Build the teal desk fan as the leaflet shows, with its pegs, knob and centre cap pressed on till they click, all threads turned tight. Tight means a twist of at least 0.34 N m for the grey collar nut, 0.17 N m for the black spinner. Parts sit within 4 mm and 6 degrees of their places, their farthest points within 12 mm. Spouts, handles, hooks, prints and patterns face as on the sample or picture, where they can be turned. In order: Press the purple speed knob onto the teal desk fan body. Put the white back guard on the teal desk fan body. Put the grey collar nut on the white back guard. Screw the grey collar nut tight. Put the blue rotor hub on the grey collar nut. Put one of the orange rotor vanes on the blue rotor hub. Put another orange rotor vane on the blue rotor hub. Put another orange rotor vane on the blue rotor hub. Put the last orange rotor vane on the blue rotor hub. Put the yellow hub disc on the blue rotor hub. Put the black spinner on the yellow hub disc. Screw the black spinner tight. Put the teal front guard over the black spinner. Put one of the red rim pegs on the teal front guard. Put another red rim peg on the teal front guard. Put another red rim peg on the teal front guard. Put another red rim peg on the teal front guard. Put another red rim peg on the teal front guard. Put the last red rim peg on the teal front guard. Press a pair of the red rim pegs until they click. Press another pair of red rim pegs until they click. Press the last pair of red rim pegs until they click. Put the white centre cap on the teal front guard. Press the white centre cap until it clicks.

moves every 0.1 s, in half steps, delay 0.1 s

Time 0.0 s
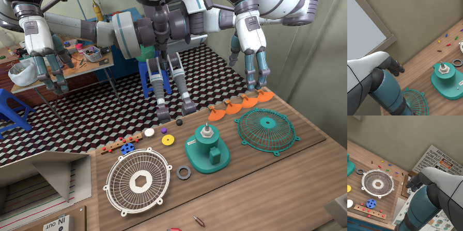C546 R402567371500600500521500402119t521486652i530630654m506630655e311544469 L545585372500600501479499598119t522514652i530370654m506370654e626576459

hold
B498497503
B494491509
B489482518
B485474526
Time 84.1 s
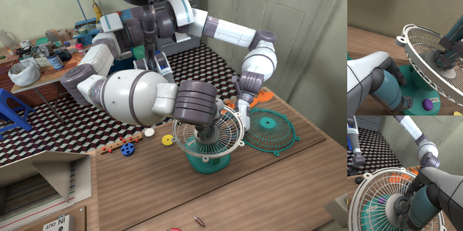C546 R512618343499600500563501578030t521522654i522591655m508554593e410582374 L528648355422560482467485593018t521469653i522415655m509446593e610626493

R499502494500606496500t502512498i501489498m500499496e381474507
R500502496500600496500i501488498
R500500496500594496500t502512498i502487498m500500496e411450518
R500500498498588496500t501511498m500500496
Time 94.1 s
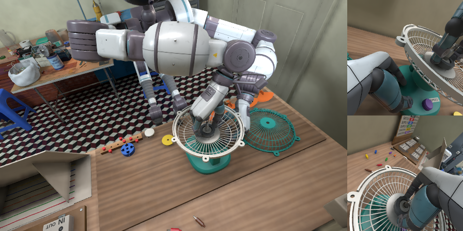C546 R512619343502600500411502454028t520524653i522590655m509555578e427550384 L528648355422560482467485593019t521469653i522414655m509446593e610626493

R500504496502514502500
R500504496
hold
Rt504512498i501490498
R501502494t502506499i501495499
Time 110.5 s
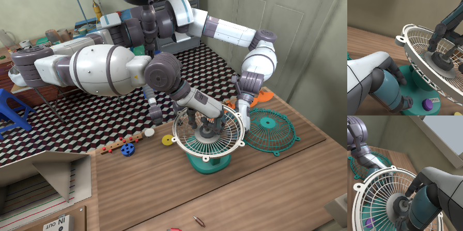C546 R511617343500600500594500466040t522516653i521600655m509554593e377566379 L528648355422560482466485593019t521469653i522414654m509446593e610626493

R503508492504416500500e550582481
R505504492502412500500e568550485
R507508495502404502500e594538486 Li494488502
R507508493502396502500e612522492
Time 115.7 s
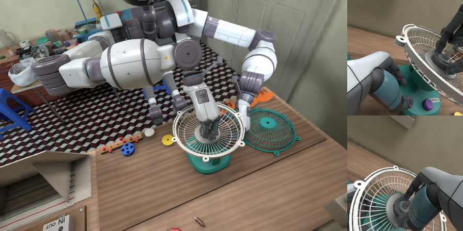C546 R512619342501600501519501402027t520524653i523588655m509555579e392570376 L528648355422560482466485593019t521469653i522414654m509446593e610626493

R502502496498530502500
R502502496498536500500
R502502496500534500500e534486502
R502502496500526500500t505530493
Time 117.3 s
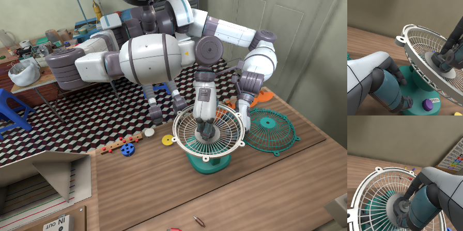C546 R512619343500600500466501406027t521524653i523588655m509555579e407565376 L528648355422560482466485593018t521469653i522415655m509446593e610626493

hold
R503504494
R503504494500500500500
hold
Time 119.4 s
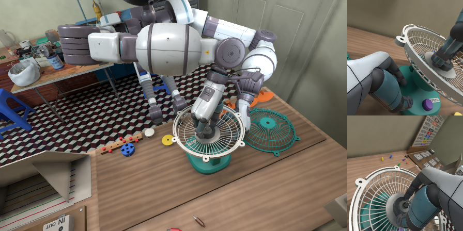C546 R512619343500600501425501434027t523524653i523588655m509555578e422550383 L528648355422560482466485593018t521469653i522415655m509446593e610626493

R503504494500526502500
R500504496500514502500
hold
Li495488500
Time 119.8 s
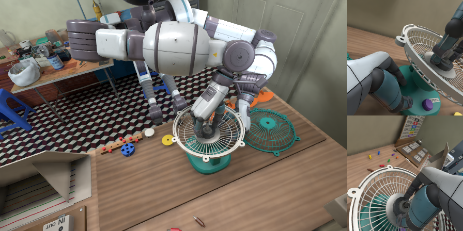C546 R512619343500600501414500449027t522524653i523588655m509555578e428550384 L528648355422560482466485593018t521469653i522415655m509446593e610626493

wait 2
Rt502515498i502485497
R501502494t500501500i500499500 Li495489501
Rt500499500i500501500
R503500494
R502498496500490500500t501500500i500501500
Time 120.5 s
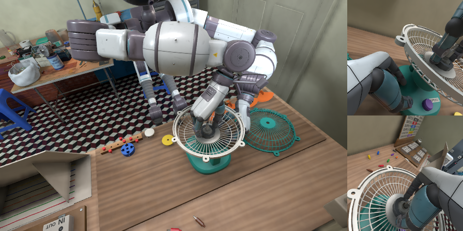C546 R512619343499600500414500450030t522521653i523589655m509555578e428550384 L528648355422560482466485593019t521469653i522414654m509446593e610626493

R502498496500476500500i500501500e482484502
R502498498502456500500t500496500i499505500m500500501
R504500500502436500500t499493499i499509499m500499507
R502502500502414498500i499509499m500498509e416486493
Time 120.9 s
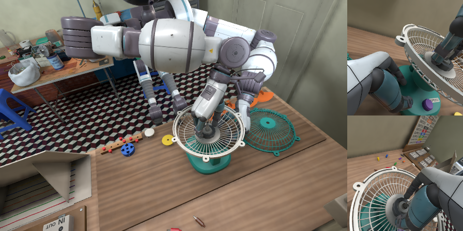C546 R512618343499600501426500433034t523520654i522593655m509555579e424547384 L528648355422560482466485593019t521469653i523414654m509446593e610626493

R502504500502398498500t499497500m500498509
R500504500502390498500t499500500i500502500m500500507e381506489
R498506498502388498500m500501505e373522488
R498506496502388496500t500501500m500501504e376532490 Li495489501
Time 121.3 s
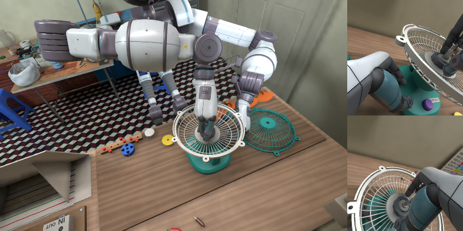C546 R512618344499600501486501401041t522515653i522600654m509553590e406546382 L528648355422560482466485593019t521469653i522414655m509446593e610626493

R498508496502392496500
R501510492502410496500e412548492
R503512488500430496500e442542494
R505510489500460496500e468526496
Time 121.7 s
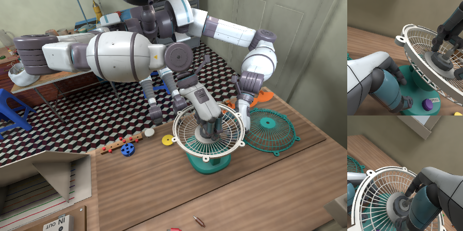C546 R512619343499600501552501414041t522516653i522600654m509554593e386553381 L528648355422560481466485593019t521469653i522414655m509446593e610626493

Re486512498
R502504496502498498500
Li495489502
R502504496
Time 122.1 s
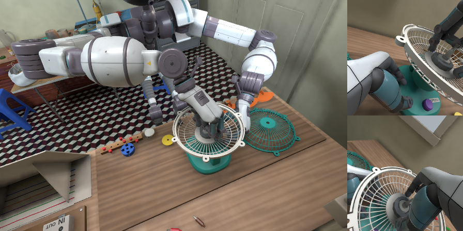C546 R512619342500600500562500421041t522516653i522600654m509554593e382556380 L528648355422560482466485593018t521469653i522415655m509446593e610626493

R502504496502498500500t500503500i500497500
Rt500505500i500495500
R502504496502498498500 Li495489500
R502504498502500498500t500504500i500495500 Li495488500
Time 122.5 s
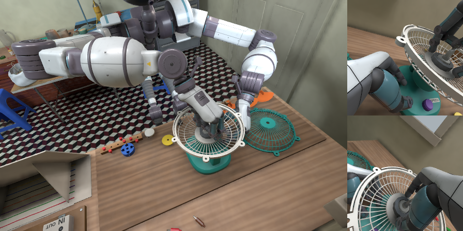C546 R512619343500600501562501422036t522519653i522596655m509554593e382557380 L528648355422560481466485593018t521469653i522415656m509446593e610626493

R502504498502506500500t499504500i500495500
R502504496500514500500 Li495488500
R504504496500524500500t500503500i500495500
R502504496500534500500t500499500i500495500e528478503
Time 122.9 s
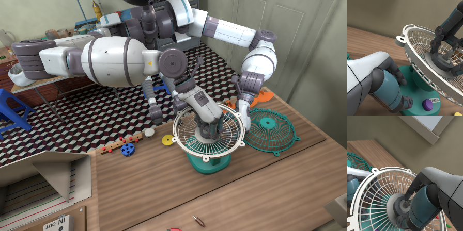C546 R512619343501600502558501418030t521522653i522592655m509554593e382557380 L528648355422560481466485593018t521469653i522415655m509446593e610626493

R502504498500542502500t501503500i500497500
R502504498500546502500t502514498i502488498m500500497
R502504498500542502500t503525495i504478494m500499496
R502504496500534502500t503528494i504473493e534480504
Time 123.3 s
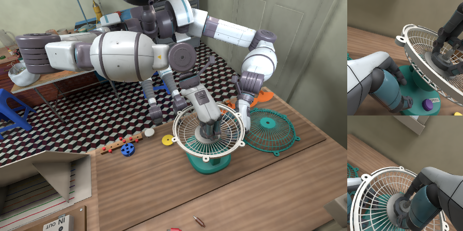C546 R512619343501600502532501405027t520524653i522590655m509554591e388553381 L528648355422560482466485593018t521469653i523415655m509446593e610626493

R504504496500522502500t504529493i504472492m500500496
Rm500500496
Rm500500496
Rm500500496
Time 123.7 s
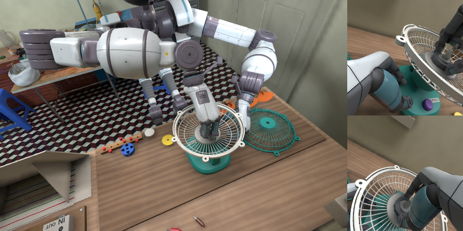C546 R512619343501600502519501402026t520525653i522589654m509554587e393550381 L528648355422560482466485593018t521469653i522415655m509446593e610626493

hold
R502502498500502500500m500500496
R502504496502508500500
R502504496502518500500m500500497
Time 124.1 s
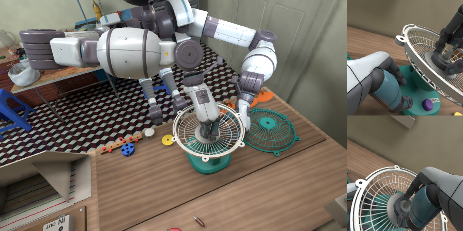C546 R512619343501600501519501402026t520525653i522589654m509554582e393550381 L528648355422560482466485593018t521469653i523415655m509446593e610626493

R504504496500528500500
R504504496500536502500m500501498
R504504496500534502500e540486504
R504504496500528502500
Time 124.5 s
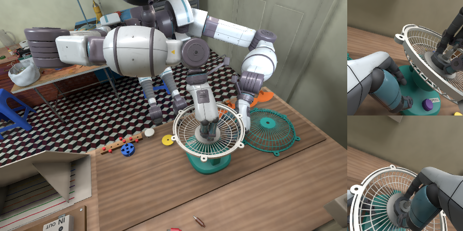C546 R512620343501600502499502400026t520525653i522589654m509554580e397550381 L528648355422560482466485593018t521469653i522415655m509446593e610626493

R502502496500516500500
R502504496502508500500
hold
hold
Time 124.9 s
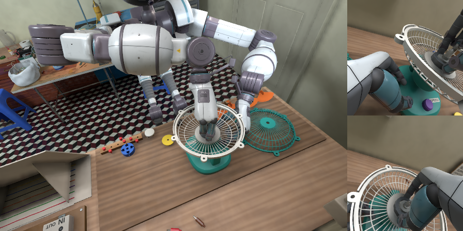C546 R512620343501600502489502401026t520525653i522589654m509555579e401548382 L528648355422560482466485593018t521469653i522415655m509446593e610626493

R504504496500508502500
R504504496500518502500
R504504496500532500500t506528493m500501499
R502504496502540500500e542492505
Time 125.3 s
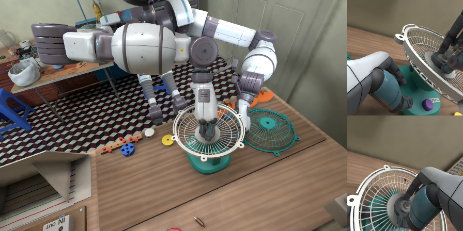C546 R512620343501600501482501402026t519525653i522589654m509555579e404548382 L528648355422560482466485593018t521469653i522415655m509446593e610626493

R502504496502536502500
R504504496502528502500
R504504496500516500500
hold
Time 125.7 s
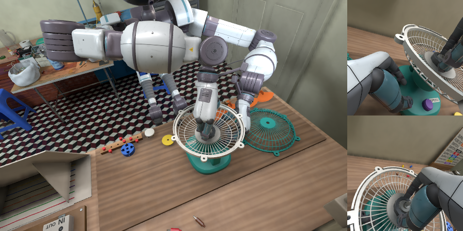C546 R512620343501600502460502408027t520525653i522589654m509556578e410547382 L528648355422560482466485593018t521469653i522415655m509446593e610626493

hold
R505502494502508502500
R505502494502518502500
R505504494502532500500
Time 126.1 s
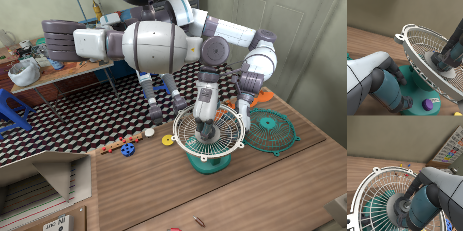C546 R512620343501600502456502410027t521525653i522589654m509556578e412547382 L528648355422560481466485593019t521469653i522414655m509446593e610626493

R504504496500538500500
R502502496500536500500e534498506
R505502494500526500500 Li495489502
R503502494502516500500
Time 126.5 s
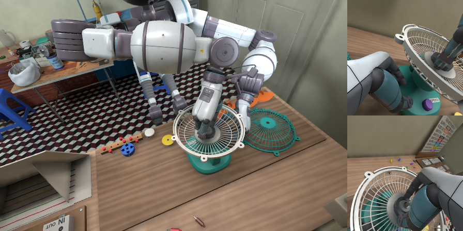C546 R512620343501600501437502422027t521525653i522589654m509556578e418548383 L528648355422560482466485593018t521469653i522415655m509446593e610626493

hold
hold
Li495489500
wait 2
R505502494500510500500
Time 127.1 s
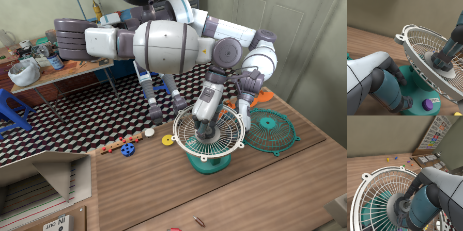C546 R512620343501600502434502425027t521525653i522589654m509556578e420548383 L528648355422560481466485593018t521469653i522415655m509446593e610626493

R505502494500520500500
R503502494502532500500 Li495488500
R503502494502538500500t507528493i504473493
R503502494500536500500e534506504
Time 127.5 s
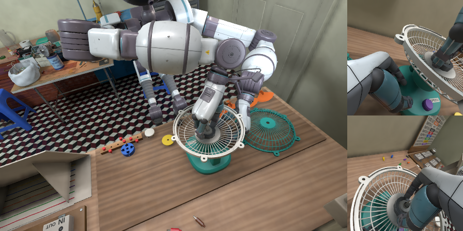C546 R512620343501600501426502433027t521525653i522589654m509556578e423549383 L528648355422560481466485593018t521469653i522415655m509446593e610626493

R503502494500528500500 Li495489500
R503502494502516500500
hold
hold
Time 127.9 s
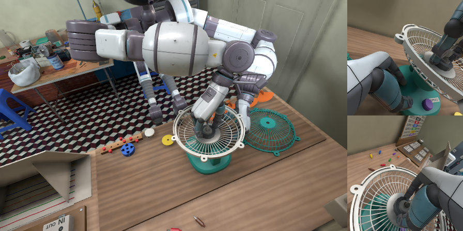C546 R512620343501600501414502449027t522525653i522589654m509556578e427550384 L528648355422560482466485593019t521469653i522414654m509446593e610626493

R503502494500502500500t504522495i502479495 Li495490501
R503500494t501507499i500493499
Rt500499500i501500500
R503498494500498500500i500501500
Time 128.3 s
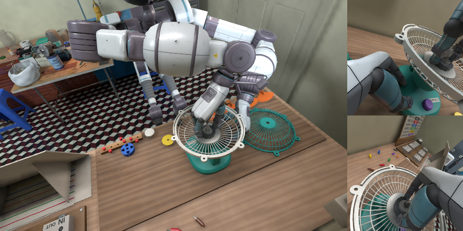C546 R512620343500600501414501449027t521525653i522590655m509556578e428550384 L528648355422560482466485593019t521469653i522414654m509446593e610626493

R503496494500490500500t500499500
R502496496502476500500i500501500 Li495490502
R502498498502456498500t501497500i500502500
R502500500500436498500t501494500i500507500m500499504e438480497
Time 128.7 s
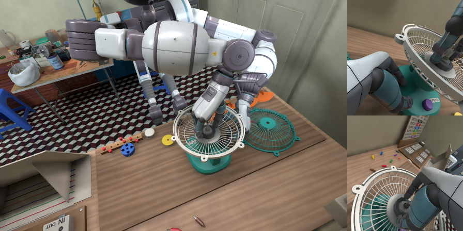C546 R512619343500600502418501443030t521523653i522592655m509556578e426549384 L528648355422560482466485593018t521469653i523415654m509446593e610626493

R500502500500414498500t500493500i499509500m500498508
R500504502500398500500i500507500m500499510e396490493
R498502500500390498500t500498500i500502500m500499509
R498504498500388498500m500500507e374518490
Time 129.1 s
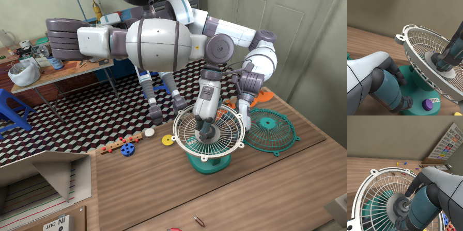C546 R513618343500600502459502409040t521516653i521600655m509554585e412547383 L528648355422560481466485593018t521469653i522415655m509446593e610626493

R496508496500388498500 Li495489500
R498508496500390498500e388540494
R501510492502408496500m499501501e414542495
R503510488502432496500m499501501
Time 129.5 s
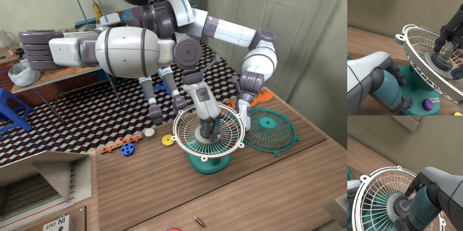C546 R512618344499600500534501406040t522516653i522600655m509554592e389552381 L528648355422560481466485593018t521469653i522415655m509446593e610626493

R505510489502462496500
hold
hold
hold
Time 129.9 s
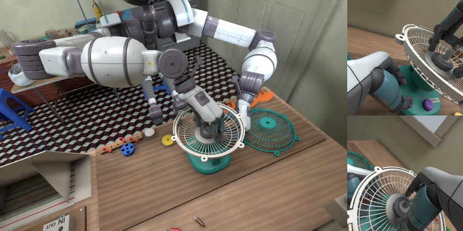C546 R512619342500600501562500422041t522516653i522600655m508555593e382557380 L528648355422560481466485593018t521469653i523415655m509446593e610626493

hold
hold
hold
R502504498
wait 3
R502504496500498502500t500504500i500497500
Rt500505500i500495500
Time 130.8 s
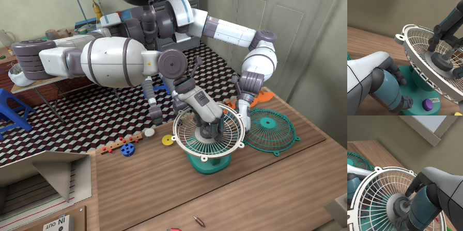C546 R512619343501600501562500421041t522516653i522600655m508555593e382557380 L528648355422560481466485593018t521469653i522415655m509446593e610626493

hold
R500502496500502500500t500504500i500495500
R500502496500510500500t500504500i500495500
R502504498500518500500i500495500
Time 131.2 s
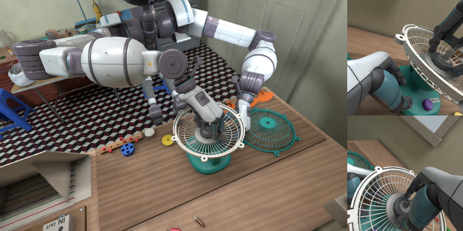C546 R512619342500600501562500422034t522521653i522595655m508555593e382557380 L528648355422560481466485593018t521469653i522415655m509446593e610626493

R504506498500528500500t500503500i500494500
R502506496500536500500t500499500i500494500e526480503
R502504496500540500500t500504499i500495499
R502504498500540500500t502515498i502486497m501500497
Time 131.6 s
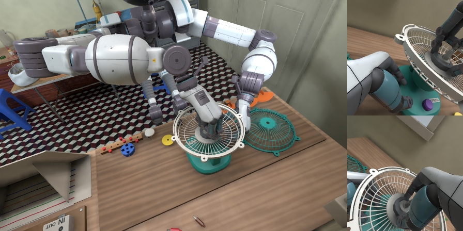C546 R512619343501600501547500412030t521522653i522590655m508555593e385555380 L528648355422560481466485593018t521469653i522415655m509446593e610626493

R502504498500534502500t502526495i503476494m501499496
R502504498500526502500t504528494i504473493e528484503
Rt504529493i504472492m500500496
Rm500500496
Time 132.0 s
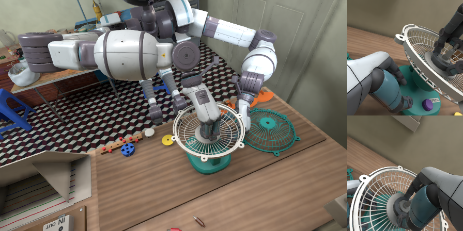C546 R512620343501600501526501403026t520524653i522589655m509554589e391552381 L528648355422560481466485593018t521469653i522415655m509446593e610626493

Rm500500496
Rm500500496
hold
R502504496500506500500m500500496
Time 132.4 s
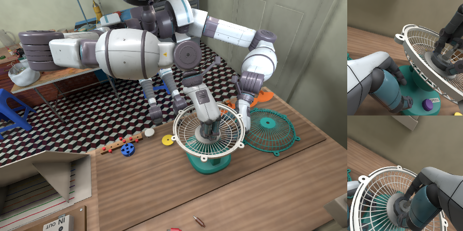C546 R512620343500600501524500403026t521525653i522589655m509554585e392551381 L528648355422560481466485593018t521469653i522415655m509446593e610626493

R502504496500514500500
R502504496500524500500m500500496
R502504496502534500500
R502504496500536502500e542482505
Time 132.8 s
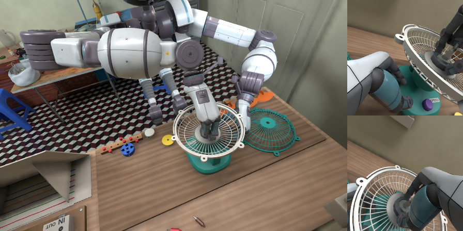C546 R512620343501600501516500401026t521525653i522589655m509554581e394551381 L528648355422560481466485593018t521469653i522415655m509446593e610626493

R502504496500530502500m500501499
R504504496500520502500
R502504496
hold
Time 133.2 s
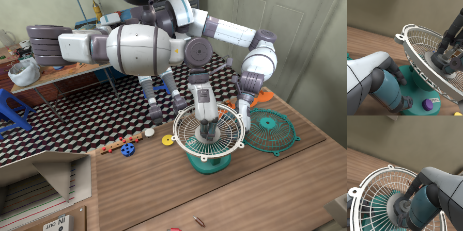C546 R512620343501600501495501400027t520525653i522589654m509555579e400548382 L528648355422560482466485593018t521469653i522415655m509446593e610626493

hold
R502504496500508500500
R502504496500518500500
R502504496500528500500
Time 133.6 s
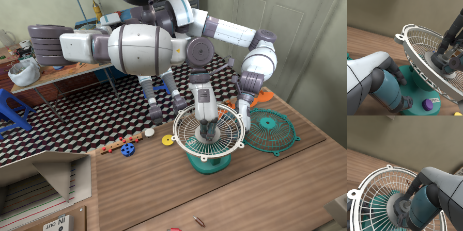C546 R512620343501600501491501400027t520525653i522589654m509555579e401548382 L528648355422560481466485593018t521469653i522415655m509446593e610626493

R502504496500534500500
R502504496500532502500e540492504
R502502496500526502500t506529493
Li495489501
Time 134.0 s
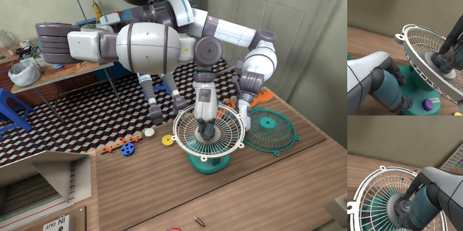C546 R512620343501600500471501404027t518525653i523589655m509555579e407548382 L528648355422560481466485593018t521469653i522415655m509446593e610626493

hold
R500502496502502500500t509529493
hold
hold
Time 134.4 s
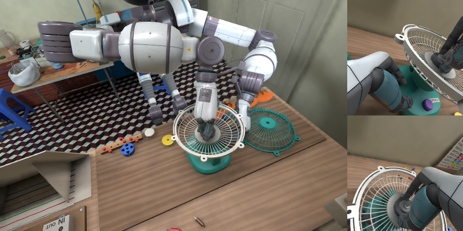C546 R512620343501600501468501405027t518525653i523589655m509555579e408547382 L528648355422560481466485593018t521469653i522415655m509446593e610626493

R502504496500514502500
R502504496500526500500
R502504496500532500500t509529493
R502504496500530500500
